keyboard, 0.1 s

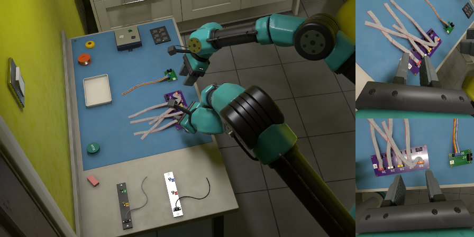R -59 1142 1103, -47 87 -14, -28 0 96, 42. L -77 1157 940, -51 59 62, 60 -28 75, 24. Camera 1247, -6 78 62, 100 8 0

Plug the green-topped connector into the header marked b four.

esc
